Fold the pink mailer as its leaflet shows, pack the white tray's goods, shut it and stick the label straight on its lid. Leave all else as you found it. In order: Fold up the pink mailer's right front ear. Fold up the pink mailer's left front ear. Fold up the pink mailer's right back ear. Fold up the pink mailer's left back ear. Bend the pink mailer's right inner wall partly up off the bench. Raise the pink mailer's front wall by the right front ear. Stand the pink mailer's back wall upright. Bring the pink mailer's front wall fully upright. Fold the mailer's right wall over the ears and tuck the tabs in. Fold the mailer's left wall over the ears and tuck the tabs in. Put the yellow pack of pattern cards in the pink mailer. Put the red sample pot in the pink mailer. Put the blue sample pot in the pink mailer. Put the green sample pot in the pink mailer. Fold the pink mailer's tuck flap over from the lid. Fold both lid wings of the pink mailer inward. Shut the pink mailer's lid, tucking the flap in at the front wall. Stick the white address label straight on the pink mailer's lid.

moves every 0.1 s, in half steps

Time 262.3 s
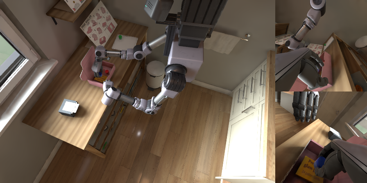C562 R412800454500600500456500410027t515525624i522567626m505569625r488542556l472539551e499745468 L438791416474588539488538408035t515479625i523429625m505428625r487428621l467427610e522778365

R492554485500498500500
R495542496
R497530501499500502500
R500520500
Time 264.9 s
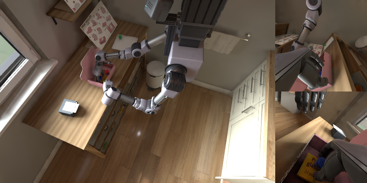C562 R411811452500600500456500410048t515515625i523578626m505578626r489540566l473537559e496740469 L438791416474588540488538408035t515479625i523429625m505428625r487428621l467427610e522778365

R500484500
R500472500
R503456508500502500500
R505442518
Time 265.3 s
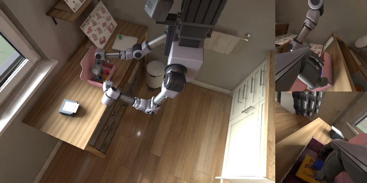C562 R411805452500600500456500410048t515515625i523578626m505578626r489540566l473537559e498744468 L438791415474588540488538408035t515479625i523429625m505428625r487428621l467427610e522778365

R512440535501504503500
R517442553501506503500
R523456571499510502500
R525466585500510504500
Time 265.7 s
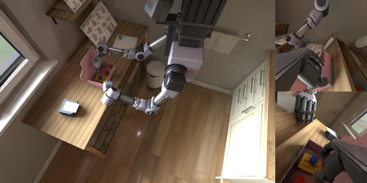C562 R415793463497600500451499413048t515515625i523578626m505578626r489540566l473537559e503751471 L438791415474588540488538408035t515479625i523429625m505428625r487428621l467427610e521778365

R527478591500510504500
R528484593500512504500
R528492593500512504500
R528496593499512506500
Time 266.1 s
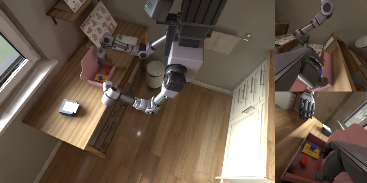C562 R421789484493600501444497417048t515515625i523578626m505578626r489540566l473537559e510759482 L438791415474588540488538408035t515479625i523429625m505428625r487428621l467427610e521778365

R526498593499512506500
R527500595500512504500
R528500593500510504500
R526502593499510506500
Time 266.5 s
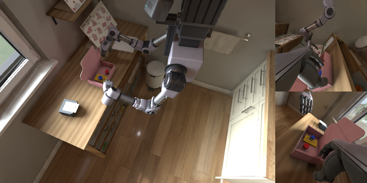C562 R427788504489599501437494422048t515515625i523578626m505578626r489540566l473537559e518763498 L438791415474588540488538408035t515479625i523429625m505428625r487428621l467427610e521778365

R528504593500512504500
R527504595500512504500
R527506595499512506500
R527508595499512506500
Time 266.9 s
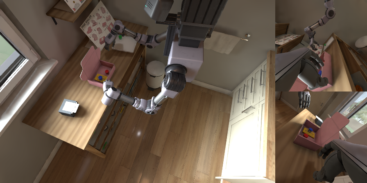C562 R433789525485599502431491428048t515515625i523578626m505578626r489540566l473537559e527763514 L438791415474588540488538408035t515479625i523429625m505428625r487428621l467427610e522778365

R527508595500512504500
R525508592500512504500
R526510594500512504500
R527512595500512504500
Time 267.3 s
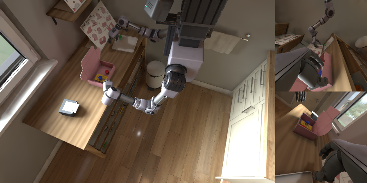C562 R438791546482598503425488435048t515515625i523578626m505578626r489540566l473537559e535759528 L438791415474588540488538408035t515479625i523429625m505428625r487428621l467427610e522778365

R526512593500512504500
R526516593500512504500
R526520594500512504500
R523522591500510504500
